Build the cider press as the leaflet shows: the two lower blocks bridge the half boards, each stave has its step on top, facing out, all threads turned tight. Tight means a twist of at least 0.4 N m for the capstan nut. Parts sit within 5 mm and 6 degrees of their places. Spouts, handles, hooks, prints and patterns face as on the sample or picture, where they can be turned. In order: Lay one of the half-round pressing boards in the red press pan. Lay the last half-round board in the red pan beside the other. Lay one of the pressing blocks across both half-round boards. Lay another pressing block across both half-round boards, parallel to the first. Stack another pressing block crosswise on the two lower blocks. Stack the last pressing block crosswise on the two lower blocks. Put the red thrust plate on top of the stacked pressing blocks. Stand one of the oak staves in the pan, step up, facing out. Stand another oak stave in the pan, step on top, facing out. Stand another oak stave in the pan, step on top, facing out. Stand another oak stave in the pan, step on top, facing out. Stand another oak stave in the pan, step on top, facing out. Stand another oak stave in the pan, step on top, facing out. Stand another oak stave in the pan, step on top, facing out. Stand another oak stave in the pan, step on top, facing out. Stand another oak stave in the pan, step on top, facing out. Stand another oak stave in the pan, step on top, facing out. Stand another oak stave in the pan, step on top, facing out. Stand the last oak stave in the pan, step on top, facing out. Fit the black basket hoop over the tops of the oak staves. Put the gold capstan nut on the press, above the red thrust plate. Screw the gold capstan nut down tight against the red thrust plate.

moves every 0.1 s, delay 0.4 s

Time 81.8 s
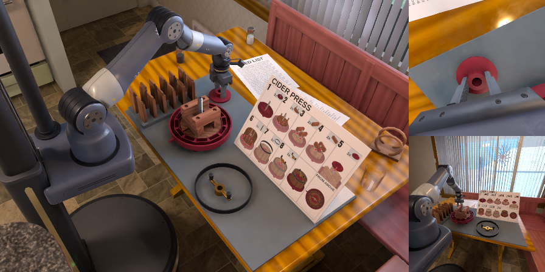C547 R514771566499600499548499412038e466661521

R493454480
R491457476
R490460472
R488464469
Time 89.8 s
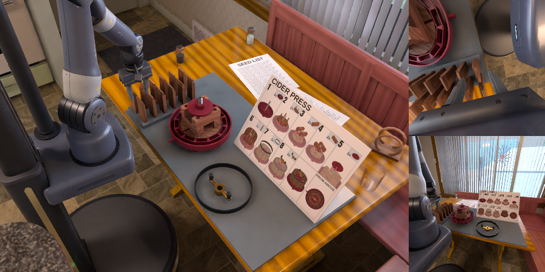C547 R436740526500600499418500443051e416610485

R500510499
R500513499
R500510499
R500506499
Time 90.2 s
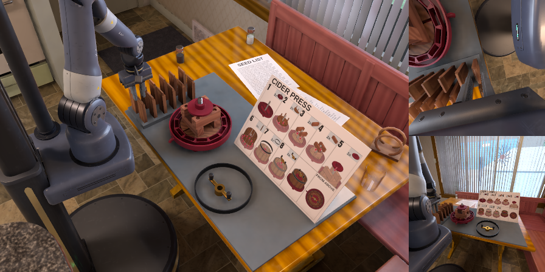C547 R436741525500600499418499443022e417610487

R500503499
hold
hold
hold
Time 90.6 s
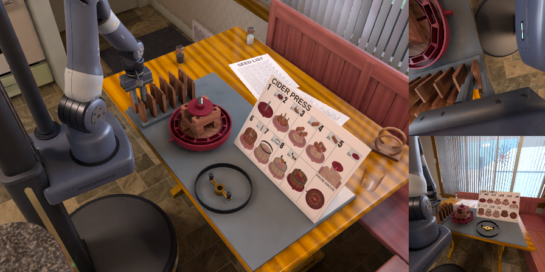C547 R435746525500600499418499443022e419612492

R500499500500499500478
hold
hold
hold
hold
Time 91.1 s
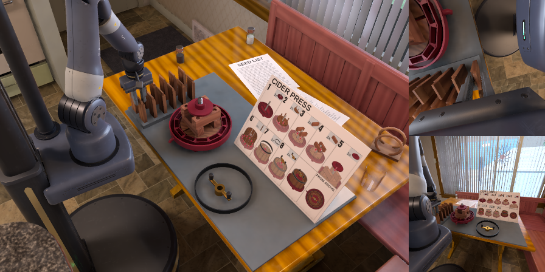C547 R435747525500600499418499443022e420612493

hold
hold
hold
R501493499501500501500
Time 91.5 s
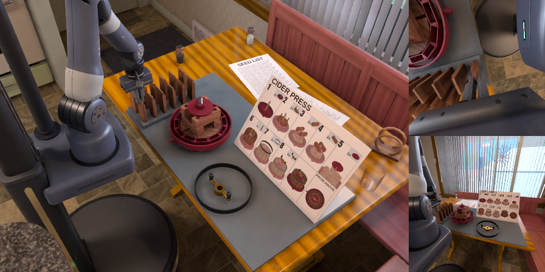C547 R435747526500600499418499442007e419612493

R501484499
R500470499
R500458500
R500451500
R502449499
R510451500
R520455500
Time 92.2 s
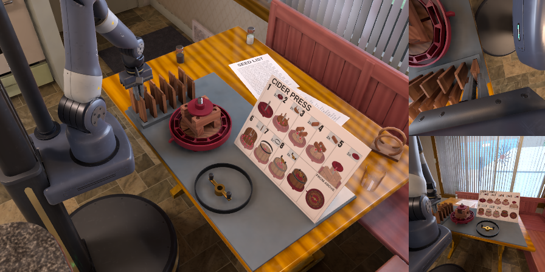C547 R436740525499600499418499442007e416610485

R531461500
R540469500
R547477500500501500500
R550486500
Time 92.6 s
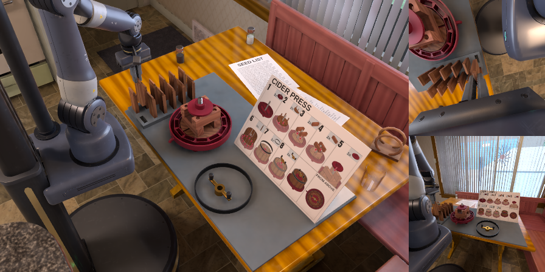C547 R437718526500600500419500442007e408606468

R553492500500501499500
R553497500500501499500
R554500500500501499500
R553502500500501499500
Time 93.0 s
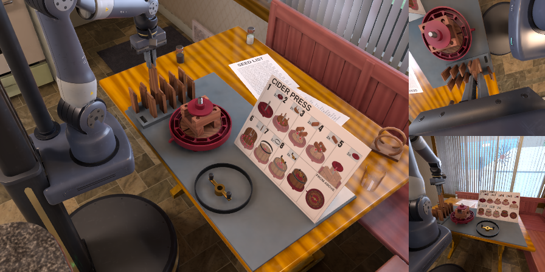C547 R453704526499600500418499443007e409606467

R553506499
R550511499
R548519499
R544527499
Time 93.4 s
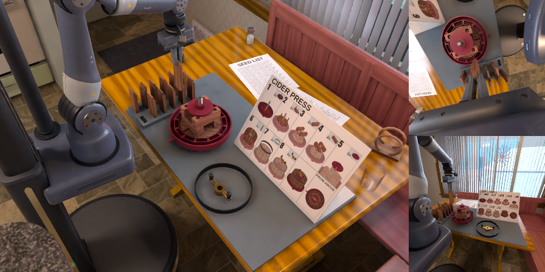C547 R476702526499600500417499444007e420608475

R537535499
R528540500
R517542500
R507538500
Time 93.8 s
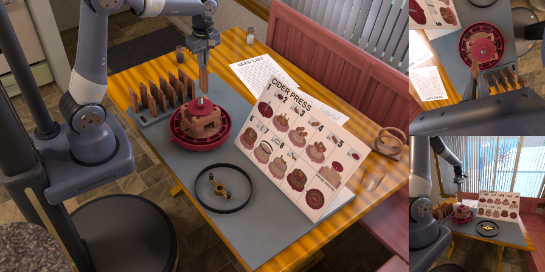C547 R498707526499600500417499444007e435614483

R501527499
R499516499
R499507499
hold
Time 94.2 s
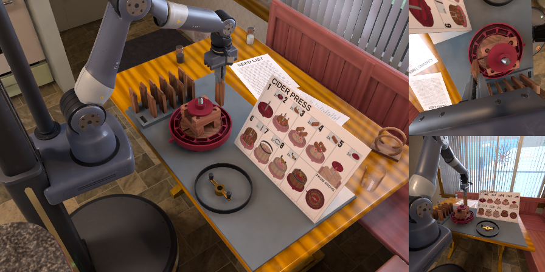C547 R512726526499600500417499444007e451623490

hold
hold
hold
hold
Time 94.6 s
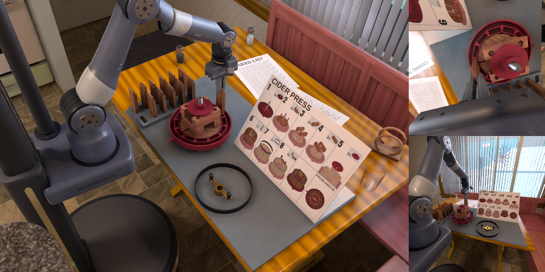C547 R512732525499600500417499444007e453625491

R499499499
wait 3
R499501499
R499504499
R499505499
R499505499
R499505499
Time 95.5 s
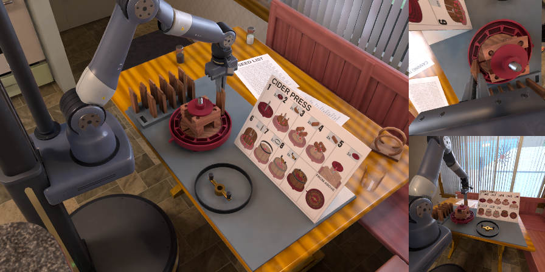C547 R512732525499600500417499444007e453625491

R499506499
R499505499
R499505499
R499505499
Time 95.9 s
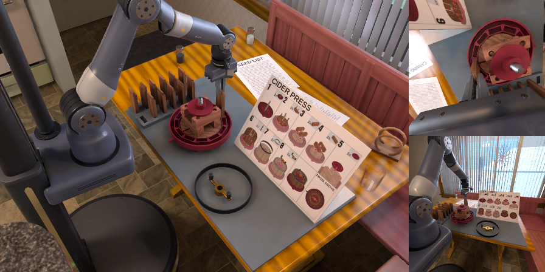C547 R512735525499600500417499444007e454625491

R500505499
R500504499
R500504499
R499503499
